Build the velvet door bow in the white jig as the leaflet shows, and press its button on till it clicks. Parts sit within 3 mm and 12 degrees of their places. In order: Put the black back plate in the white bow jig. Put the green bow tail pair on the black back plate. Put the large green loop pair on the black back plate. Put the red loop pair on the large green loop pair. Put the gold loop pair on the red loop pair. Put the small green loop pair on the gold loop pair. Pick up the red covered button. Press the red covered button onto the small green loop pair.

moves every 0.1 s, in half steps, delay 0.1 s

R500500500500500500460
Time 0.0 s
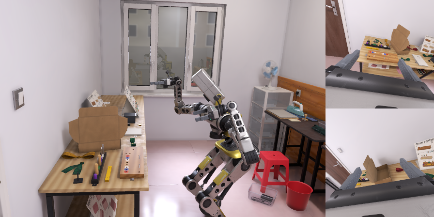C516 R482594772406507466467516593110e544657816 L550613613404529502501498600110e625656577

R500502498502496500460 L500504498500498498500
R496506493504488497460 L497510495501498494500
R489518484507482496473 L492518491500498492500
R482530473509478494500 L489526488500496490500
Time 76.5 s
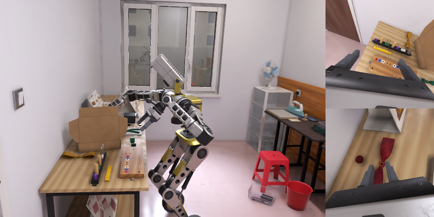C516 R370689772466574557586500551033e438623787 L471628601429568481475500597110e562634587

hold
hold
hold
R496514511500502502517
R493528519
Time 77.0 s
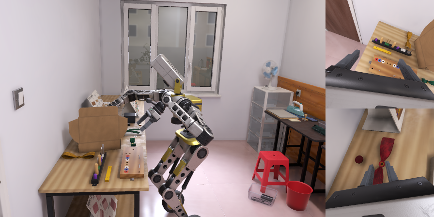C516 R370689772466574558586500551033e438624787 L471628601429568482475500597110e562634587

R491534522500502500500
R491534520
R492534515
R496530511500500500500
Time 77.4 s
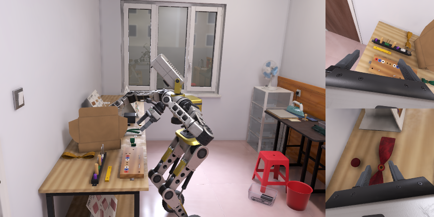C516 R368696777467574558587500549050e438627786 L471628601429568482475500597110e562634587

R497524507
R499518504
R500508502
hold
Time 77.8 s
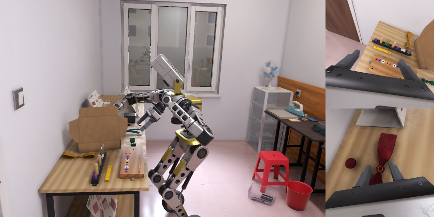C516 R367702779467574559587500549050e438630785 L471628601429568482475500597110e562634587

hold
hold
hold
R500500500500502500460
R500500500500502500460
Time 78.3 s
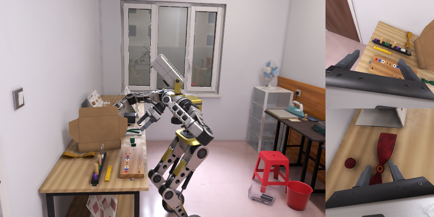C516 R367702779467574559587500549050e438630785 L471628601429568482475500597110e562634587

R500502500500500500460
R500502500500500500476
hold
hold
R500488500 L499502496
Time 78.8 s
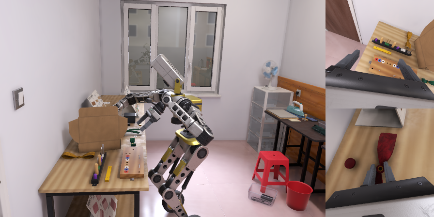C516 R367702779467574559588500548024e438630784 L471628601429568482475500597110e562634587

R500466500 L500502488
R500450500500494500500 L501504482
R500446498500484498500e507462531 L503506479
R501448492500476498500 L504506477
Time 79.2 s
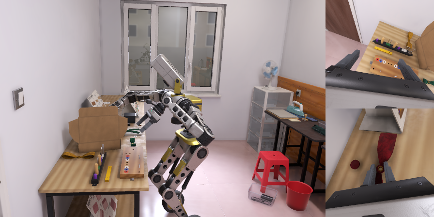C516 R367694778465574557586500552024e438627787 L471629598429568482475500597110e563635588

R506450485498470498500 L506506473500498500500
R511452480498466498500 L505508471
R514454473500464498500 L507508468
R519458467500464498500 L511510466
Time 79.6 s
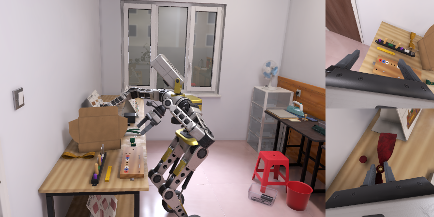C516 R369683775454575547571500571024e442619797 L472630592429568481475500597110e565638589

R522460462500466498500 L513510466500498498500
R526464457500466498500 L515510467
R527470453500466498500 L515510469
R530474449500464500500 L516508471
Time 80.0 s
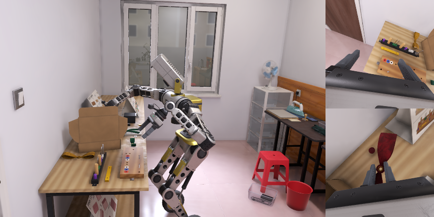C516 R374675766444576533549499587024e446616804 L475632585430569481474500597110e566643591

R531476442498464500500 L516508473
R535480440498466498500 L517508477500498498500
R539482437500466498500e505486505 L517506479
R542484435500464500500 L517506481
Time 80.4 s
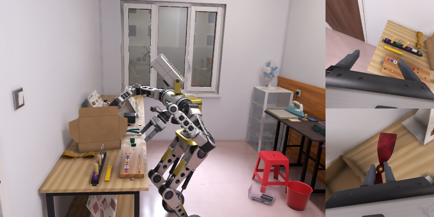C516 R382670753437576516524500597024e448614807 L479634579430569480473500596110e567648593

R544486432500464500500 L518506483
R544486434500466500500 L516506483
R543488437500468500500 L514506486
R541488441500472500500 L514504488500498500500
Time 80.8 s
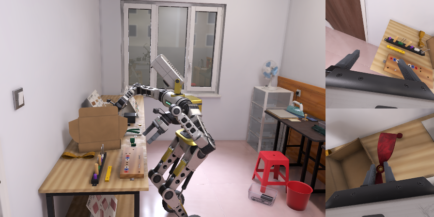C516 R392666738435576499497500600024e448613807 L483635575430569480473500596110e568651595

R537490450500474500500 L512504488
R530492461500476500500 L511504490
R524494470498480500500e499492496 L511502492
R517494477498486500500 L511502494
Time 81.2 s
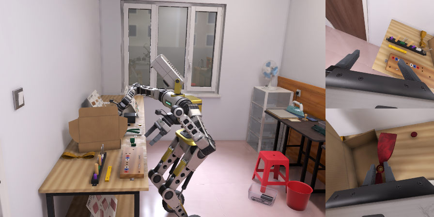C516 R399664728437576486478499598024e447612806 L485636573431569480472500596110e569653596

R510496488500488500500 L509502494
R505498493500492500500 L505502495500500498500
hold
hold
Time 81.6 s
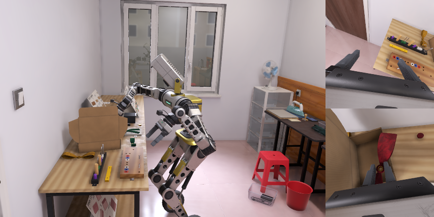C516 R401663725437576481471500596024e448611806 L487636572431570480472501596110e569653597

hold
B500500497
B500500490
B500500480
R500500502 L498500502 B500500469
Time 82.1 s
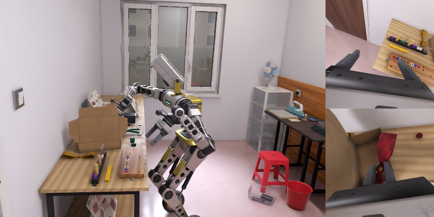C516 R401663727437576482472500596024e449611807 L485636573431570481474501596110e568653597

B500500458
R500500502 L498500500 B500500449
B500500442
R501500502 L498500501 B500500435
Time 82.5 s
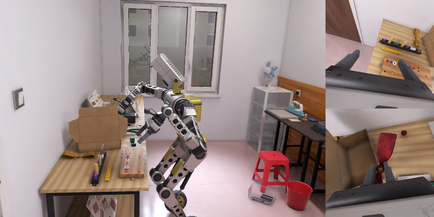C516 R404663744435576490484500599024e461611818 L468636581429570489486501599110e553653594

B500500430
B500500426
B500500424
B500500423
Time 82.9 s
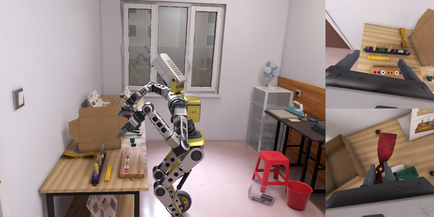C516 R413663773435576504506500600024e485611832 L441637599428570505507501600110e527653594

B500500423
B500500426
B500500430
B500500436
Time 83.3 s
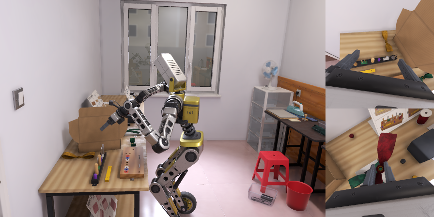C516 R431663801437576519529500596024e514611842 L416637626432570521530501595110e499653601

B500500442
B500500450
B500500459
L501500498 B500500469
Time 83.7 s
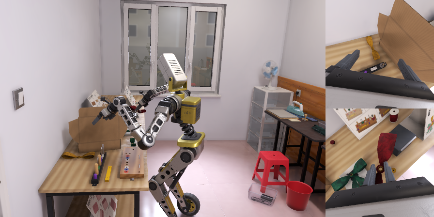C516 R448663819442576530546500589024e537611845 L402636650437570533547501588110e479653610

R498500499 B500500480
L501500498 B500500490
R498500499 L501500498
L501500498
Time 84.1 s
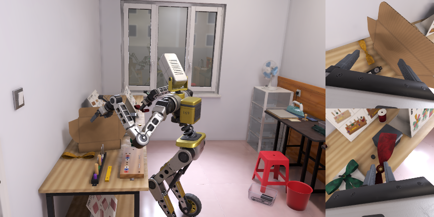C516 R455663825444576534552500586024e546611844 L398636659439570538553501585110e472653614

hold
hold
R495502490500492500500
R488506478500484500500
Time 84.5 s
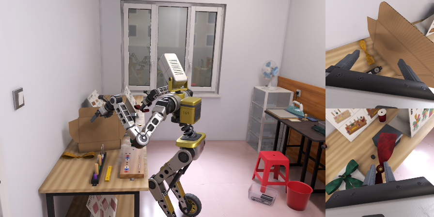C516 R455663825444576534552500586024e546611844 L398636659439570538553501585110e472653614

R482512462500478500500
R474516448500474500500
R469520434499472502500
R467522426499470502500e457502493
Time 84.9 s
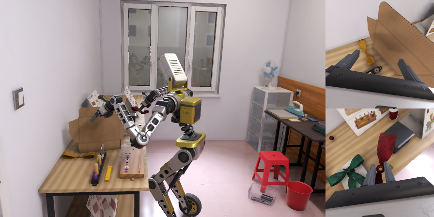C516 R451666817440576525538500593024e542612844 L398636659439570538553501585110e472653614

R469522427501470503500
R471522434502472501500
R476522442500474500500
R480520449499478502500
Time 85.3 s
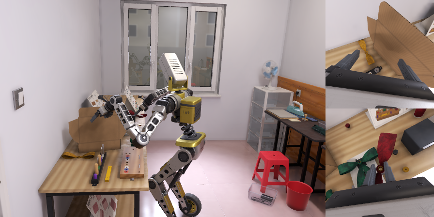C516 R444671801435575511516500599024e532614842 L398637659439570538553501585110e472653615

R484520459499482502500
R487520468500484500500e477506495
R491522480500486500500e486502496
R496520488499490502500
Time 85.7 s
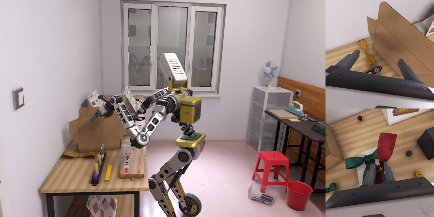C516 R440675792434575501501500600024e527616840 L398636659439570538553501585110e472653614

R499512494
hold
hold
hold
